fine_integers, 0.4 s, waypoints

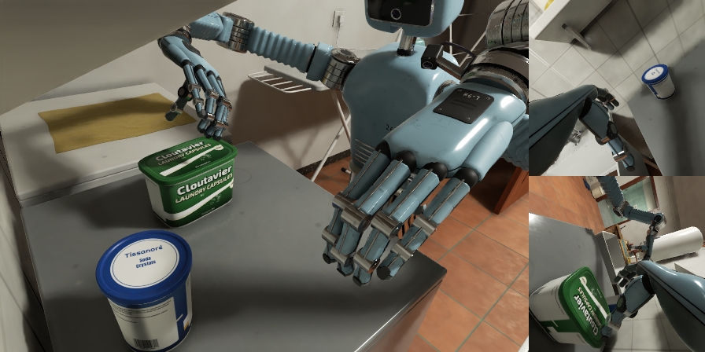R 643 -85 183, 51 12 -85, -18 98 3, 108, tips 16 28 128, 26 155 127, 6 152 127, -11 151 122, -29 159 100. L 631 320 213, 0 0 -100, -100 0 0, 108, tips 16 -21 126, 24 -156 127, 6 -157 126, -11 -158 122, -28 -157 102. Camera 892 442 434, -53 -65 -54, -79 61 4
64281,-8544,18322,-2285,25777,1094,10800,1608,2786,12780,2600,15474,12710,640,15215,12658,-1132,15116,12214,-2896,15858,10038,63098,32023,21266,-22237,22172,13,10800,1629,-2089,12634,2441,-15639,12676,627,-15715,12627,-1133,-15821,12167,-2800,-15697,10176

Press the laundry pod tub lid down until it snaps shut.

56744,-10534,19936,-2191,25757,1218,10800,1608,1886,12580,2556,15721,12657,639,15770,12617,-1132,15816,12114,-2805,15703,10169,63080,32045,21238,-22183,22063,173,10800,1613,-2011,12579,2437,-15659,12668,621,-15681,12658,-1127,-15819,12173,-2835,-15719,10104
